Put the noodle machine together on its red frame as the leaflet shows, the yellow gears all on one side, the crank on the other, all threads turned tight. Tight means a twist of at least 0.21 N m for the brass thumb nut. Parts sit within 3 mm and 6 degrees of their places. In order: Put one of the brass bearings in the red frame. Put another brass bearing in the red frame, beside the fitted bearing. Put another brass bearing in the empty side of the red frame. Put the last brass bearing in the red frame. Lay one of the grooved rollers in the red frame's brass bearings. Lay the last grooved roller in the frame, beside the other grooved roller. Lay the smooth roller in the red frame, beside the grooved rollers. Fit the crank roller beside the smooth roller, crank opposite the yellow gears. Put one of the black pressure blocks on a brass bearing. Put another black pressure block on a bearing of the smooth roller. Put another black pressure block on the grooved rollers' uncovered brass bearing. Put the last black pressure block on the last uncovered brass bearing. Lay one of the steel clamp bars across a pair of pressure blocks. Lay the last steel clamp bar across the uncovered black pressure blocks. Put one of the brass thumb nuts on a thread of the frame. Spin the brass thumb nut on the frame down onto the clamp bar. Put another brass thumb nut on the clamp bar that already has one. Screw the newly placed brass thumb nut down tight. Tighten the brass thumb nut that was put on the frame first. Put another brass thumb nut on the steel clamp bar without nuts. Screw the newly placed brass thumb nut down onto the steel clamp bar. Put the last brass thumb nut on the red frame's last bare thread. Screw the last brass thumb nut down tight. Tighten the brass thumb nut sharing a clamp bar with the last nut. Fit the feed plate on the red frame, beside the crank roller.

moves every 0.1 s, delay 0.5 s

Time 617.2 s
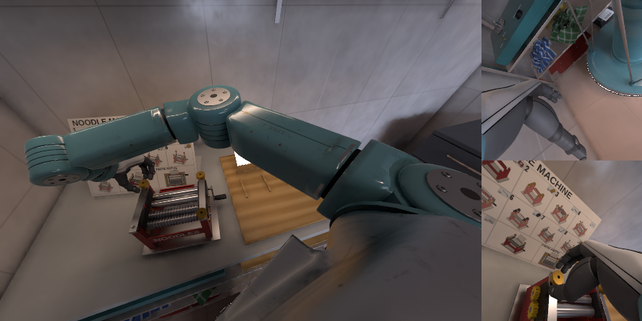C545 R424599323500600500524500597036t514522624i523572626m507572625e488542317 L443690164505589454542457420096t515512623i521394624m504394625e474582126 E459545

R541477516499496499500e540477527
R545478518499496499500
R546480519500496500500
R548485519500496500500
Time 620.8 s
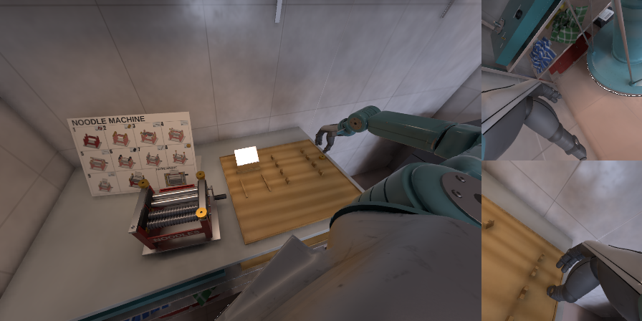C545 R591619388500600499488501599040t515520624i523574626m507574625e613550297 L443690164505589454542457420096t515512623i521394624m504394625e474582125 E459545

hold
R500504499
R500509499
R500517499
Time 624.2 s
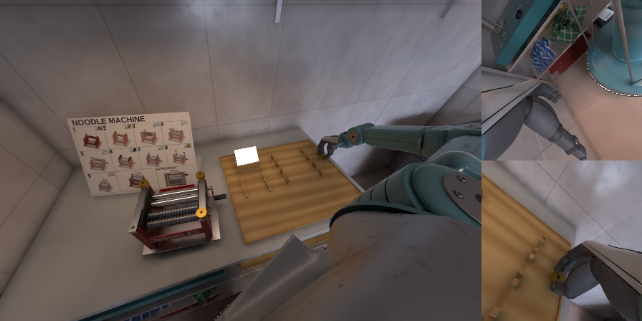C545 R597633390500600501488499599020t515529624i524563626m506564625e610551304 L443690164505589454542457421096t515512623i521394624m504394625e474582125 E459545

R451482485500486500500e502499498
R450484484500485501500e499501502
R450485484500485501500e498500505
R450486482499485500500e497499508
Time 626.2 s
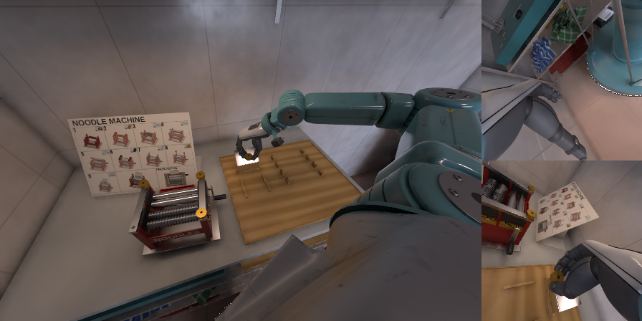C545 R503599352500600500410500544020t515529624i524563626m506564625e596544322 L443690164505589454542456421096t515512623i521394624m504394625e474582126 E459545

R458491467499485500500
R458494466500485500500e454490514
R458497465500485501500e453491511
R459500464500485501500e450492507
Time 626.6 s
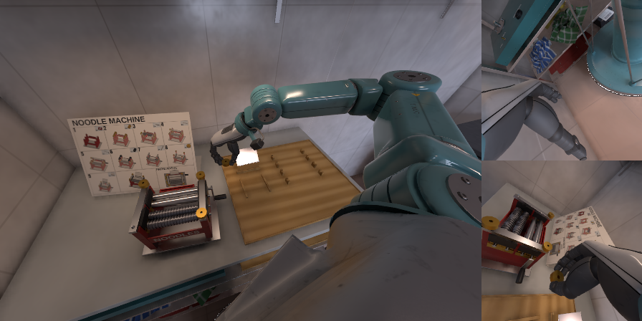C545 R484593339500600500403500523020t515529624i524563626m506564625e582540332 L443690164505589454542457421096t515512623i521394624m504394625e474582125 E459545

R460501464500485501500
R460501463500485501500
R461502461500485500500
R462502462500485500500
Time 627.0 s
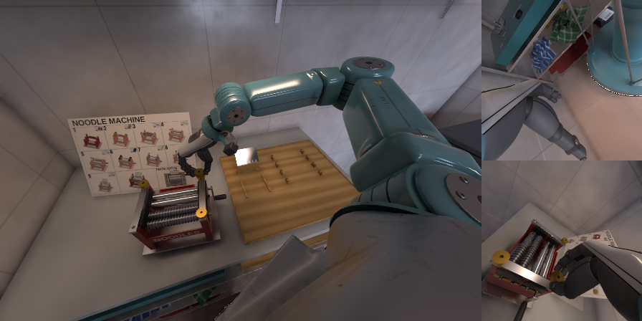C545 R466590324500600500400500500020t515529624i524563626m506564625e563536340 L443690164505589454542456421096t515512623i521394624m504394625e474582126 E459545

R465503463500486501500e454501491
R470505468499488501500e461502490
R478507476500491500500
R486507485500494501500
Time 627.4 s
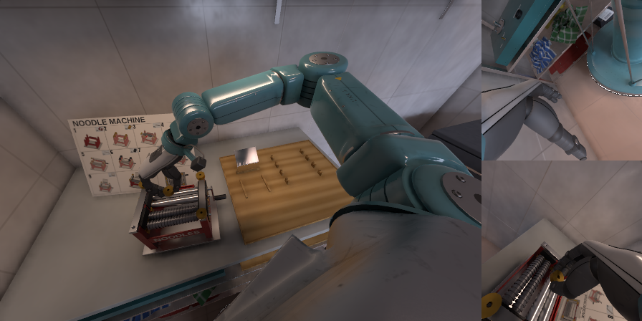C545 R448591308500600500403500477020t515529624i524563626m506564625e541534342 L443690164505589454542457420096t515512623i521394624m504394625e473582126 E459545

R494507493500497501500
R498505498
hold
hold
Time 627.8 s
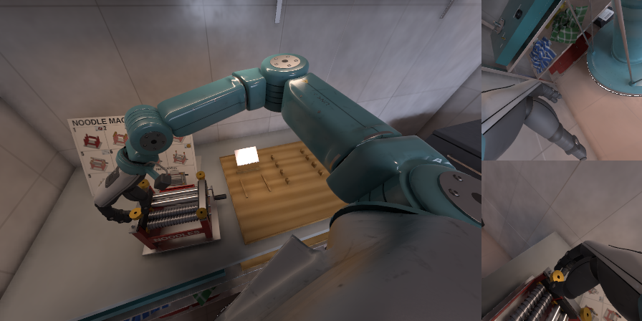C545 R434593293501600500409500459020t515529624i524563626m506564625e521534338 L443690164505589454542457421096t515512623i521394624m504394625e474582126 E459545

hold
R500503500
R499506500
R499506500
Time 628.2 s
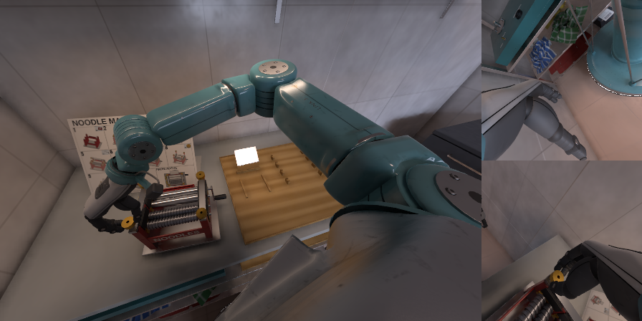C545 R431595290500600500411500455020t515529624i524563626m506564625e515536336 L443690164505589454542457421096t515512623i521394624m504394625e474582125 E459545

R500505500
R500505500
R500504500
hold
R500501500
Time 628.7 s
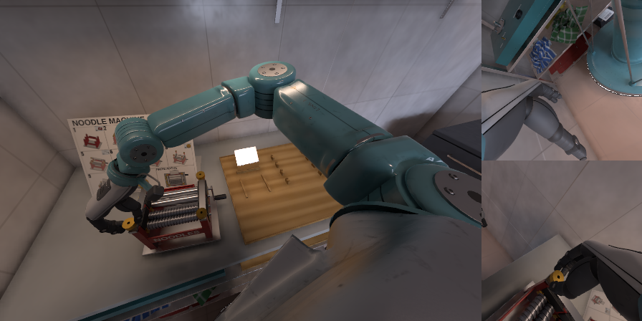C545 R431597290500600500411500455020t515529624i524563626m506564625e515537336 L443690164505589454542457420096t515512623i521394624m504394625e474582125 E459545

hold
R500501500500503500500
R500502500500517500500e500505500
R501502500500532499500
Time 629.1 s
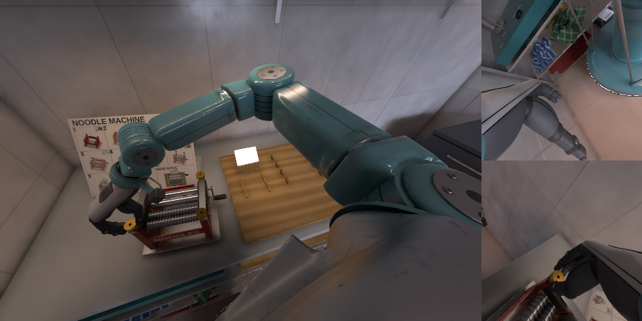C545 R431599290500600500411500455020t515529624i524563626m506564625e515538336 L443690164505589454542457420096t515512623i521394624m504394625e474582126 E459545

R501501500500540500500
R500501500500542500500
R500501500500543500500
R500501500500543500500
R500501500501543500500
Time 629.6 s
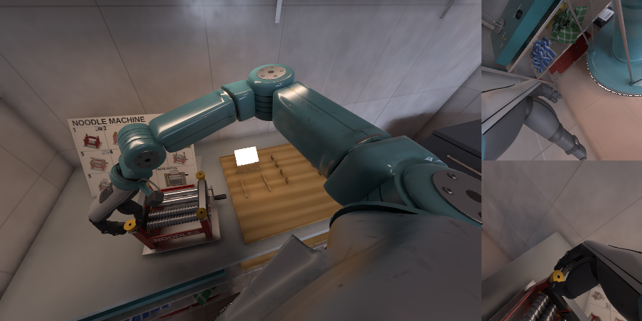C545 R431599290500600500409500460020t515529624i524563626m506564625e515539337 L443690164505589454542457420096t515512623i521394624m504394625e474582126 E459545

R500501500501543500500e467503478
R500501500501543500500e467497476
R500501500500540500500
R500501500500527499500
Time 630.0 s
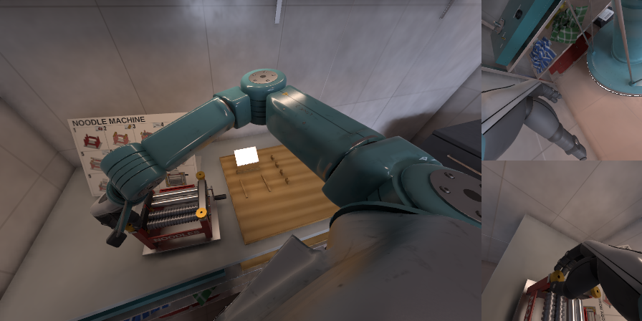C545 R431599290500600499403500524020t515529624i524563626m506564625e509540334 L443690164505589454542457420096t515512623i521394624m504394625e473582126 E459545

hold
hold
Rt501508498i499495499
Rt500503499i500498499m500498499
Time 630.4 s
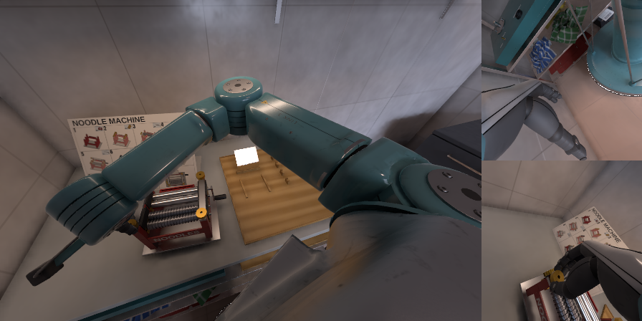C545 R431599290499600500436500577020t515529624i524563626m506564625e496541326 L443690164505589454542457420096t515512623i521394624m504394625e474582126 E459545

Rt500499500i500501500m500501500
R500501500500500500500t500499500
Rt500499500i500502500m500502500
Rt500498500i500503500m500503500
